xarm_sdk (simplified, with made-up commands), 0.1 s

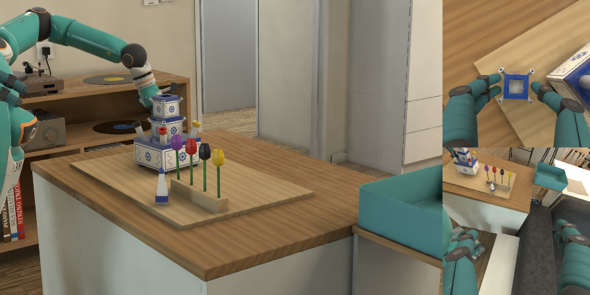R 155 -406 334, 69 31 -66, 56 -79 22, 126, tips 0 -75 146, 12 74 147, -12 74 147. L 519 392 63, 34 -7 -94, -19 -98 1, 49, tips 0 33 145, 12 -33 146, -12 -33 146. Base. Camera 292 -1537 537, 19 95 -26, 98 -20 -2
right.set_servo_cartesian([154.7, -405.5, 333.7, 161.4, -46.0, 49.0])
right.set_gripper_position(850)
right.move_thumb(0.0, -74.9, 145.6)
right.move_index(11.5, 73.6, 146.7)
right.move_middle(-11.5, 73.6, 146.7)
left.set_servo_cartesian([519.3, 392.1, 62.8, 179.6, -20.4, -10.6])
left.set_gripper_position(332)
left.move_thumb(0.0, 33.4, 145.0)
left.move_index(11.5, -32.8, 146.4)
left.move_middle(-11.5, -33.0, 146.4)
base.move(0.0, 0.0, 0.0)

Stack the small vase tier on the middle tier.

left.set_servo_cartesian([519.3, 392.0, 61.8, 179.6, -20.4, -10.5])
left.set_gripper_position(341)
left.move_thumb(0.0, 34.3, 145.3)
left.move_index(11.5, -33.3, 146.4)
left.move_middle(-11.5, -33.4, 146.3)
base.move(-0.1, 0.1, 0.0)
